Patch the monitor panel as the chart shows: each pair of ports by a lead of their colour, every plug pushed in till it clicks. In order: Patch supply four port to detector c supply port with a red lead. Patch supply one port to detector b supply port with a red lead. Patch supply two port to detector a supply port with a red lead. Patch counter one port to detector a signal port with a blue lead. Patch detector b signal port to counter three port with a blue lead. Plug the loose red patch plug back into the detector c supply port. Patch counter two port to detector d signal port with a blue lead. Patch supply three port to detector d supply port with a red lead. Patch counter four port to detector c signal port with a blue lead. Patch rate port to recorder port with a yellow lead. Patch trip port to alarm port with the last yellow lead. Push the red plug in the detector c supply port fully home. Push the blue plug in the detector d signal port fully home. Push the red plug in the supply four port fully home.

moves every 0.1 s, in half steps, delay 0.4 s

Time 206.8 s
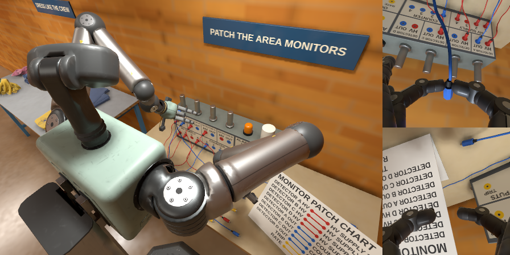C542 R549718375551582528459495591027t500477629i523600632m500521630r477603629e565608347 L470663448535575556411508545008t500516631i523423646m500491632r477415643e409555443

L440576515492482503500e471584546
L444578514492484501500e466584538
L445580510492484501500e448594540
L446582507492484501500e433606536
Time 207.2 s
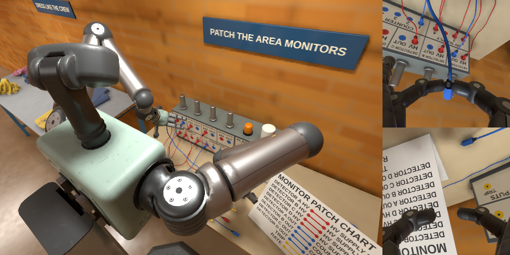C542 R549718375551582528459495591027t500477629i523600632m500521630r477603629e565608347 L456678452524578557405507530008t500516631i523423646m500491632r477415643e410565450

L450576507492486501500e423604526
L466546504496492501500t500489493m500520485e443566512
L488512500t500490494m500518486
hold
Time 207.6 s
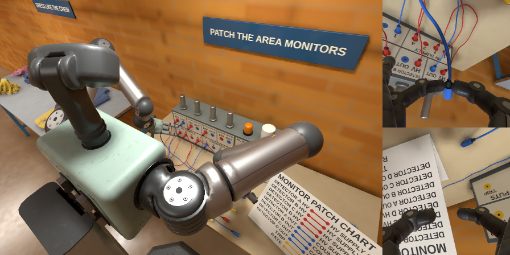C542 R549718376551582528459495591027t500477629i523600632m500521630r477603629e565608347 L443695456515582555402507517008t500516631i523423646m500491632r477415643e402584459

hold
hold
hold
L478532502496494499500e454546504
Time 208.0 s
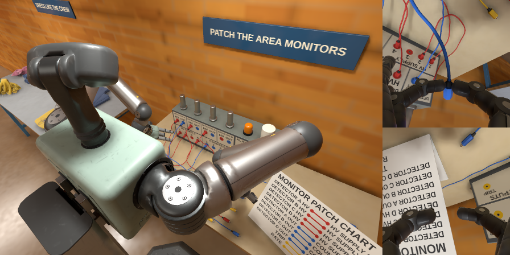C542 R549718376551581528459495591027t500477629i523600632m500521630r477603629e565608347 L436706457511584553401507510008t500516631i523423646m500491632r477415643e391598462

L460564505494488499500e414586497
L459560507494488499500t500489493m500519485e417576492
L470540505496492501500e441552490
L486520500m500519486
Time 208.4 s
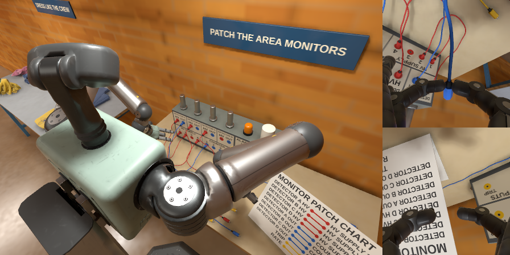C542 R549718375551582528459495591027t500477629i523600632m500521630r477603629e565608347 L437706457511584553401507510008t500517631i523423646m500491632r477415643e391598462

Lt500489494m500518487
hold
hold
hold
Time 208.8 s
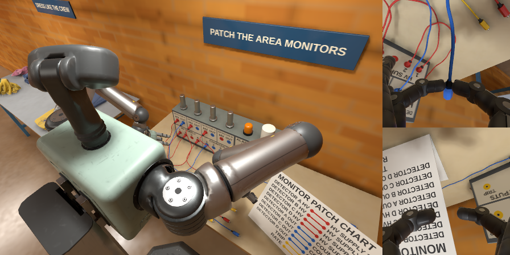C542 R548718376551581528459495591027t500477629i523600632m500521630r477603629e565608347 L429718459507586550400507502008t500517631i523423646m500491632r477415642e375613461

hold
R488510510500504500500
R474526525502510502500
R457546542502516502500e452550575
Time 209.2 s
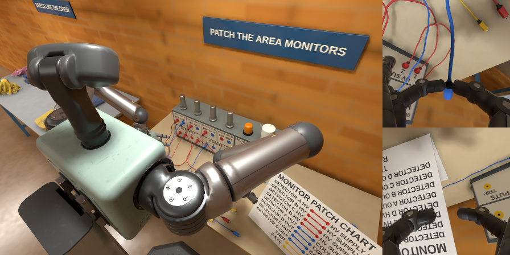C542 R549718375551582528459495591027t500477629i523600632m500521630r477603629e565608347 L429718459507586550400507501008t500517631i523423646m500491632r477415642e374614460

R443560557504520501500e430568585
R436568564504524501500e421572581
R432574567506526501500
R436574564506526501500
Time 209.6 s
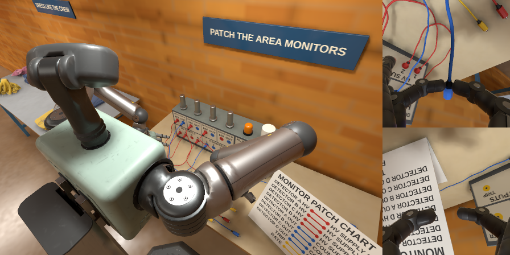C542 R547721378551582526462494592027t500477629i523600632m500521630r477603629e563611352 L429718458507586550400507501008t500517631i523423646m500491632r477415642e374614460

R445576558504528501500
R465574545504532501500
R487568531504534501500
R499554518502530502500
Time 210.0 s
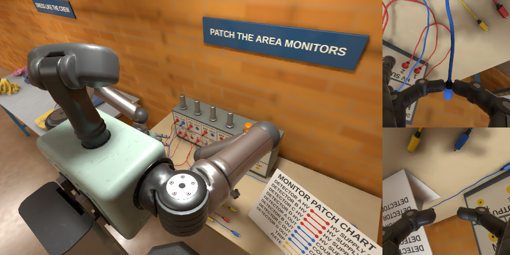C542 R534736392555581520479491597027t500477629i523600632m500521630r477603629e546627369 L429719459507586550400507501008t500517631i523423646m500491632r477415642e374614460

R506538509502522502500
R504518501502512500500
R502506498
hold
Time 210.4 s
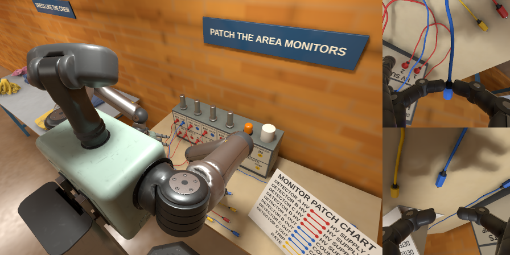C542 R526752402558581508503488599027t500477629i523600632m500521630r477603629e530642375 L429718459507586550400507501008t500517631i523423646m500491632r477415642e374614460

hold
hold
hold
R502498498
